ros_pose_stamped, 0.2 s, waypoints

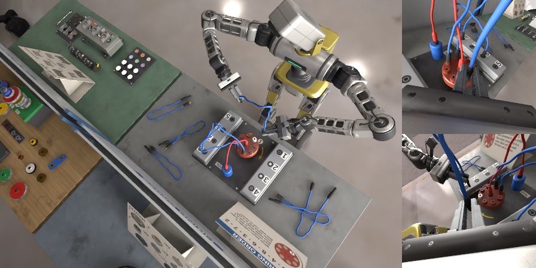R 389 -118 309, 24 83 -51, 93 -34 -12, 10. L 431 63 222, 58 -68 -45, -76 -65 0, 11. Base. Camera 879 304 1539, -17 -34 -92, -64 75 -16
right_pose: {position: {x: 0.3892, y: -0.1183, z: 0.3094}, orientation: {x: -0.727, y: -0.473, z: -0.376, w: 0.325}}
right_gripper: {position: 0.0105}
left_pose: {position: {x: 0.4308, y: 0.0626, z: 0.2224}, orientation: {x: 0.772, y: -0.358, z: 0.477, w: 0.220}}
left_gripper: {position: 0.0111}
base: {forward: 0.0000, left: 0.0000, turn_left: 0.000}

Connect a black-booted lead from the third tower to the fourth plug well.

right_pose: {position: {x: 0.4043, y: -0.1006, z: 0.2757}, orientation: {x: -0.756, y: -0.436, z: -0.400, w: 0.280}}
right_gripper: {position: 0.0000}
left_pose: {position: {x: 0.4347, y: 0.0650, z: 0.2207}, orientation: {x: 0.778, y: -0.349, z: 0.477, w: 0.212}}
left_gripper: {position: 0.0003}
base: {forward: 0.0002, left: 0.0000, turn_left: 0.000}
